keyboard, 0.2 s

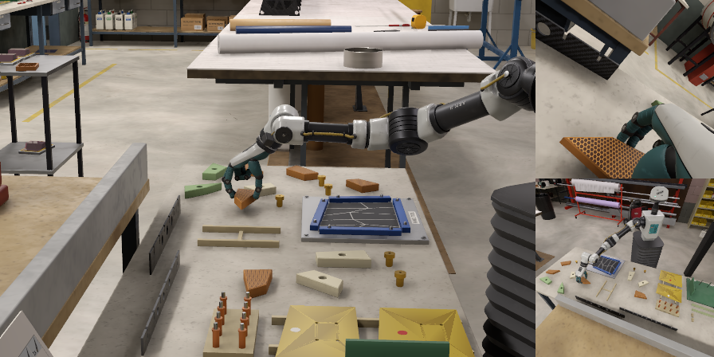R -58 647 2189, 0 100 0, -97 0 24, 47, tips 15 14 125, 23 75 126, 6 77 126, -10 40 65, -21 39 59. Base. Camera 1473, 0 27 96, 100 -1 0

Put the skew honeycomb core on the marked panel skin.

> d17 r17 s6 e10 x2
